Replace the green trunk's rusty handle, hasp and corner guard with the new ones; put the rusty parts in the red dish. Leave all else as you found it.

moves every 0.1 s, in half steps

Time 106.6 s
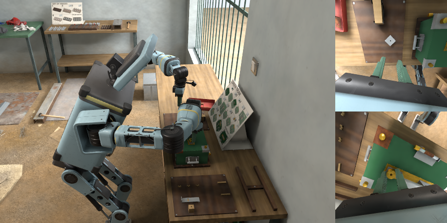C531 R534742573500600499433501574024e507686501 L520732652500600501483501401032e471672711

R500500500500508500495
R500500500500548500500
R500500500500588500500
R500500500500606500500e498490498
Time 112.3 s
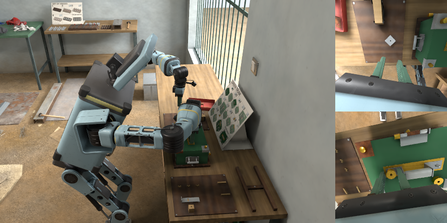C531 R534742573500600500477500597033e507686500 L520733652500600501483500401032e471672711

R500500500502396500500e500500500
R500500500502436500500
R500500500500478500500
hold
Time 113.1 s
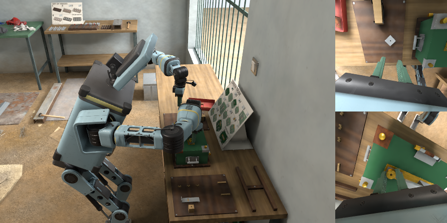C531 R534742573500600500433500574025e507686500 L520732652500600501483500401032e471672711

R500500500500508500500
R500500500500546500500
R500500500498588500500
R500500500498608500500
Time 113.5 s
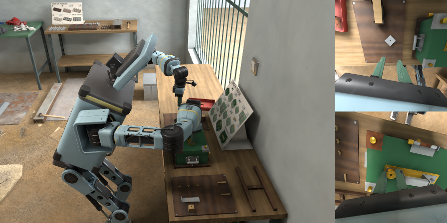C531 R534742573500600500461500592025e507686500 L520732652500600501483501401032e471672711

R500500500500610500500
R500500500500610500500e500492500
R500500500500610500500
R500500500498610500500
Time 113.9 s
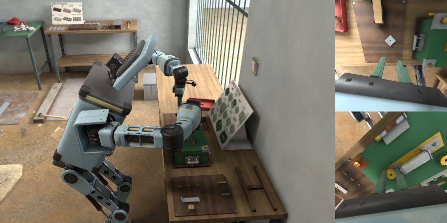C531 R534743573500600500542500591025e507685500 L520733652500600501483501401032e471672711

R500500500498610500500
R500500500500612500500e500490502
R500500500500612500500
R500500498500610500500
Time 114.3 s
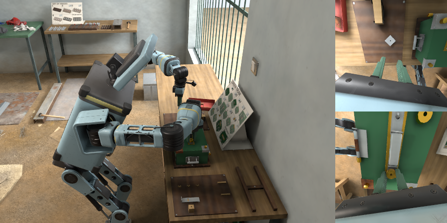C531 R534743573500600500596500529025e507684501 L520732652500600501483501401032e471672711

R500500498500610500500
R500500498500612502500
R500500500498612502500e499488504
R500500500498610500500
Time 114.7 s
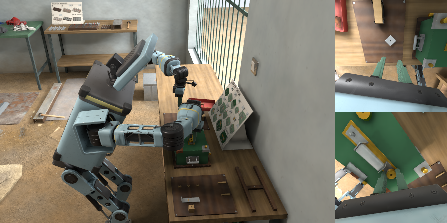C531 R534743573500600500586500449025e507682501 L520732652500600501483501401032e471672711

R500500500498610500500
R500500500500610500500
R500500500498610500500
R500500500498612500500e499488504
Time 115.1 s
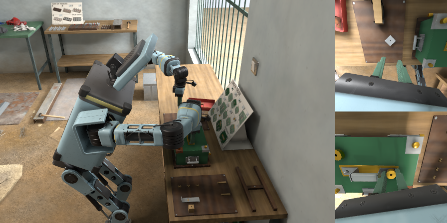C531 R534743573500600500520500402024e507681501 L520732652500600501483501401032e471672711

R500500500500612500500
R500500500500610500500
R500500500498610500500e499484506
R500500500498612500500
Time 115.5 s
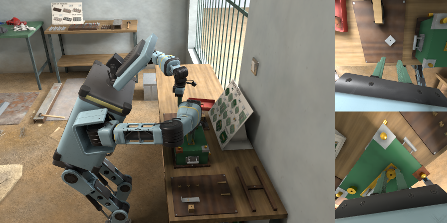C531 R534743573500600500441500419024e506678501 L520733652500600501483501401032e471672711

R500500500500612500500
R500500500500610500500
R500500500500602502510
R500500500500564502508
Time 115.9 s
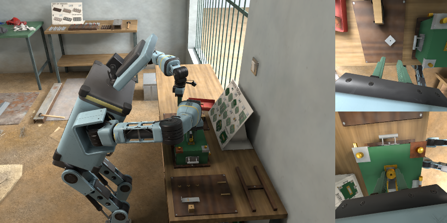C531 R534743573500600500401500487028e506677502 L520732652500600501483501401032e471672711

R500500500500524500500
hold
hold
hold
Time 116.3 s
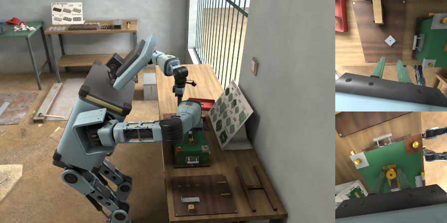C531 R534743573500600500400500498032e506676502 L520732652500600501483501401032e471672711

R500500500500452500500
R500500500500406500500
R500500500500390500500e500506498
R500500500500390500500
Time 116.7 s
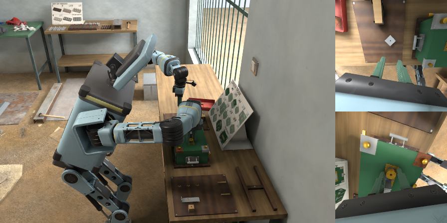C531 R534743573500600500422500437032e506678501 L520732652500600501483500401032e471672711

R500500500500390500500
R500502500500390500500
R500500500502390500500
R500500500502388500500
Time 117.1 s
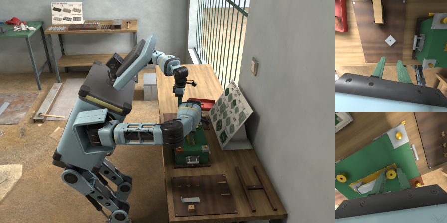C531 R534743573500600500494500400032e507680501 L520733652500600501483500401032e471672711

R500500500500388500500e500500500
R500500500500390500500
R500498500502390500500
R500500500502390500500
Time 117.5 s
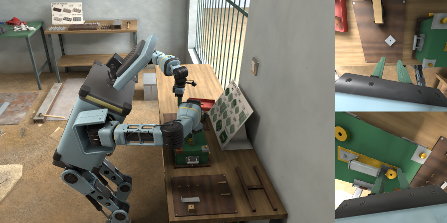C531 R534742573500600500570500429032e507682501 L520732652500600501483500401032e471672711

R500500500502390500500
R500500500500388500500
R502500500500388498500
R500500500502390500500e500500500
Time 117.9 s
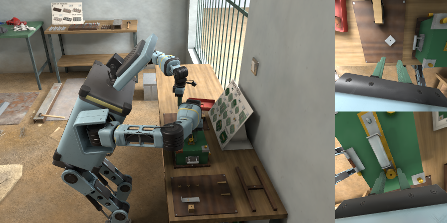C531 R534743573500600500600500504032e507684501 L520732652500600501483500401032e471672711

R500500498500390500500
R500500498500390500500
R498502500500390500500
R500500500502390500500
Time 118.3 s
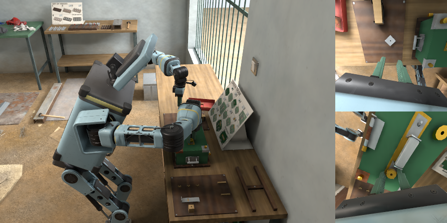C531 R534743573500600500564500577032e507685501 L520733652500600501483500401032e471672711

R500498500502390500500
R500500500500390500500
R500500500500388500500e501500504
R500500500500388500500
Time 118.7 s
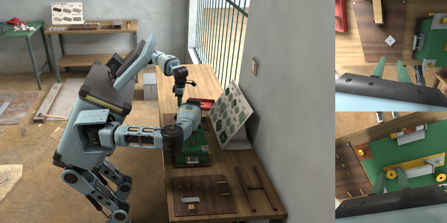C531 R534742573500600500486500599032e507686500 L520733652500600501483501401032e471672711

R500500500500390500500
R500500500500398500500
R500500500500436500500
R500500500500476500500
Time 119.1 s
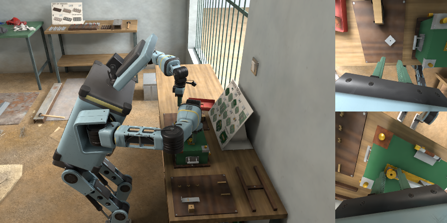C531 R534742573500600500433500574032e507687500 L520732652500600501483501401032e471672711

hold
R500500500500502500487
hold
hold
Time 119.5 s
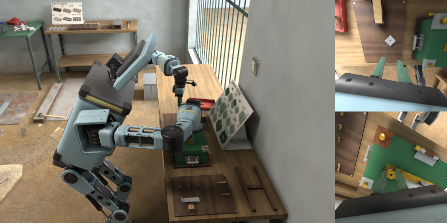C531 R534742573500600500433500574025e507687500 L520732652500600501483501401032e471672711

hold
R500500500500508500500
R500500500500546500500
R500500500500588500500e500488502
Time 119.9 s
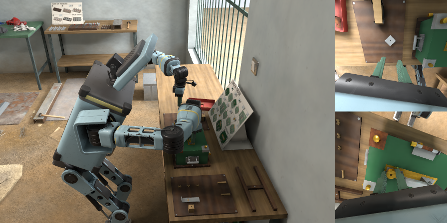C531 R534742573500600500452500588025e507687500 L520732652500600501483501401032e471672711

R500500500500606500500
R502500500500610500500
R502500500498610500500
R502500500498610500500
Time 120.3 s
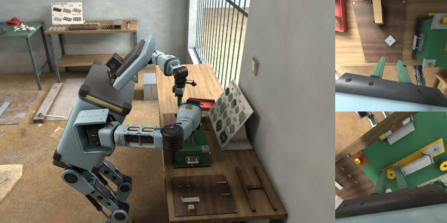C531 R534742573500600500532500595025e507685501 L520732652500600501483501401032e471672711

R500500500500612500500
R500500498500612500500e500492500
R500500498498610500500
R500500498498610500500
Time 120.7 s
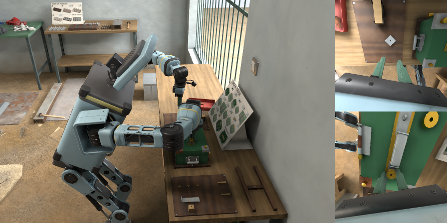C531 R534743573500600500592500540025e507684501 L520733652500600501483500401032e471672711

R500500498500612500500
R500500498500612500500e500490502
R500500498498610502500
R500500498498610502500
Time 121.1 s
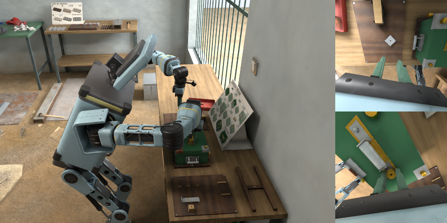C531 R534743573500600500591500459025e507683501 L520732652500600501483500401032e471672711

R500500498500612500500
R498500498500612500500
R498500500498610500500e499486504
R498500500498610502500
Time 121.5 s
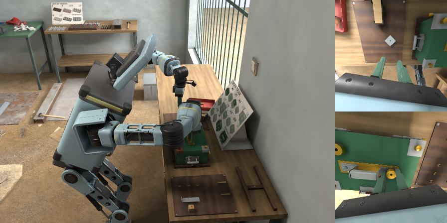C531 R534743573501600500530500405025e507681501 L520733652500600501483500401032e471672711

R498500500500610502500
R498500500500610500500
R498500500498610500500
R498500500498612502500e499484506
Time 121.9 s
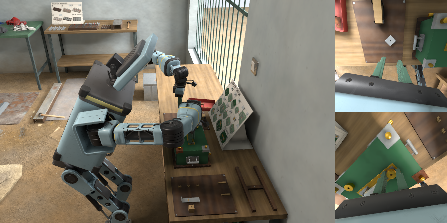C531 R534743573501600500450500413025e507680501 L520732652500600501483501401032e471672711

R498500500500612502500
R498500500500610502500
R500500500498610500500
R500500500498602502510
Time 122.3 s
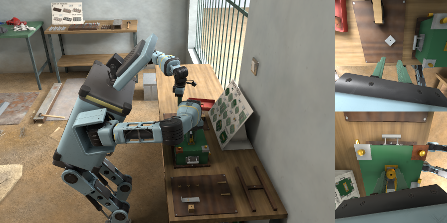C531 R534743573501600500402500479026e506677501 L520732652500600501483501401032e471672711

R500500500500564502507
R500500500500524500500
R500500500
hold
hold
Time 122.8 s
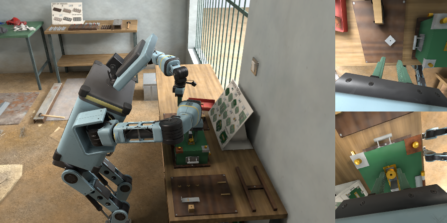C531 R534743573500600500400500498032e506676502 L520732652500600501483501401032e471672711

R500500500500452500500
R500500500500406500500
R500500500500392500500
R500500500502390500500e500504498
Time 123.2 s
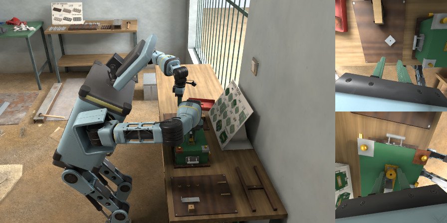C531 R534743573500600499416500446032e506678501 L520732652500600501483501401032e471672711

R500500500502390500500
R500500500500390500500
R500502500500388500500
R500500500502388500500
